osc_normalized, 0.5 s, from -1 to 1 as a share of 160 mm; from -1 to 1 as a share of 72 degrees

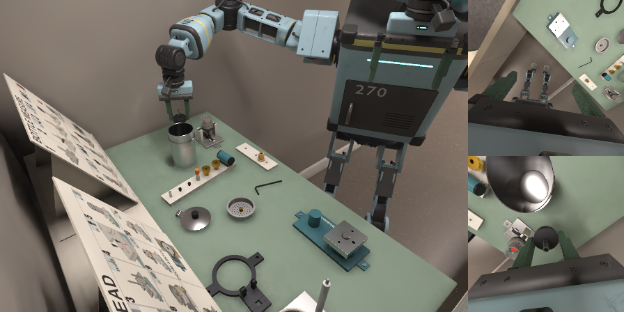R 321 -652 129, 0 -1 -100, 46 -89 1, 47. L 432 -15 399, 0 0 -100, 0 -100 0, 110. Camera 1119 -110 666, -73 -31 -61, -37 93 -3

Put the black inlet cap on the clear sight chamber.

[-0.385, 0.366, 0.018, 0.000, 0.001, 0.512, 0.31, -0.001, -0.002, 0.000, 0.000, 0.000, 0.000, -1.00]
